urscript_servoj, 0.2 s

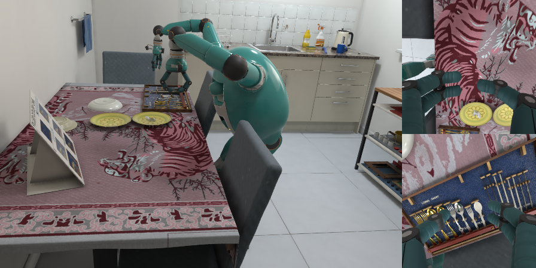R joints 70 128 -62 95 -63 74 -70, 361 -613 211, 6 -5 -100, -50 -87 1, 60, tips 0 -39 145, 12 38 146, -12 38 147. L joints 117 83 -62 114 -67 103 57, 430 241 289, 0 0 -100, 100 -9 0, 21, tips 0 20 130, 12 -18 130, -12 -18 130. Torso joints 397. Base. Camera 764 1621 690, -29 -88 -38, -95 29 6
servoj([1.2213, 2.2295, -1.0739, 1.6506, -1.0990, 1.2936, -1.2217]) # right
rq_move(135) # right
set_thumb([0.000, -0.039, 0.145]) # right
set_index([0.012, 0.038, 0.146]) # right
set_middle([-0.012, 0.038, 0.147]) # right
servoj([2.0374, 1.4520, -1.0848, 1.9936, -1.1736, 1.8062, 0.9952]) # left
rq_move(212) # left
set_thumb([0.000, 0.020, 0.130]) # left
set_index([0.012, -0.018, 0.130]) # left
set_middle([-0.012, -0.018, 0.130]) # left
set_torso([0.397])
set_base([0.000, 0.000, 0.0000])

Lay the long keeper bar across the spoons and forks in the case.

halt
